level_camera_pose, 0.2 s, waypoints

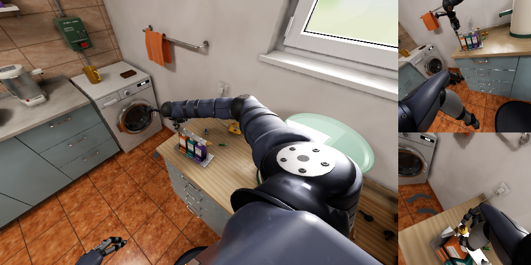R -119 603 613, 0 100 0, 22 0 98, 16, tips 10 24 124, 19 66 125, 7 45 69, -10 42 62, -22 41 56. L -262 632 20, 33 94 7, -7 10 -99, 96, tips 15 12 123, 21 -106 124, 4 -106 125, -13 -107 122, -28 -104 102. Base. Head -44 47. Camera 777, 0 73 68, 100 0 0
R470651403500600500522500598016t500500500i500500500m500500500r500500500l500500500 L434658255533594507493510401096t500500500i500500500m500500500r500500500l500500500 B500500500 E500500

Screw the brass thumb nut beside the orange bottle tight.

R470651403500600500522500598007t487507500i512493500l501500499
